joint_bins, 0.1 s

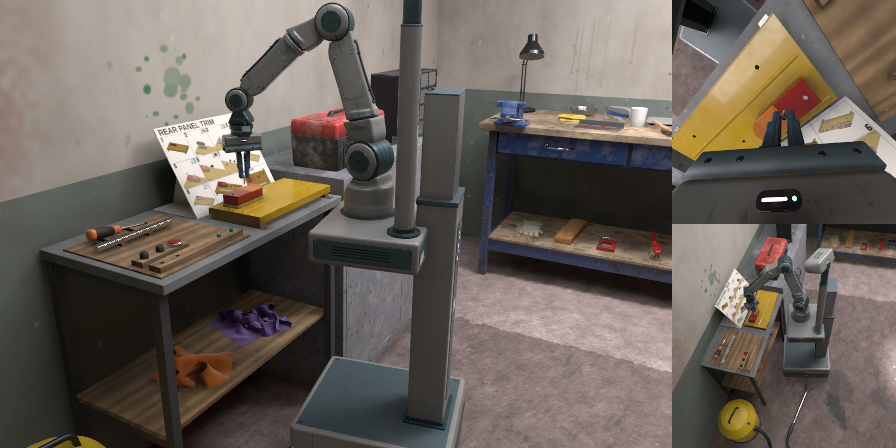R joints 16 11 23 123 -6 47 -120, 444 29 985, -1 0 -100, 76 65 -1, 8. Torso joints 504. Base. Camera -361 1606 1433, 29 -90 -33, -95 -31 0

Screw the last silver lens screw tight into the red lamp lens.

137 129 128 128 128 127 100 0 128 128 128 128
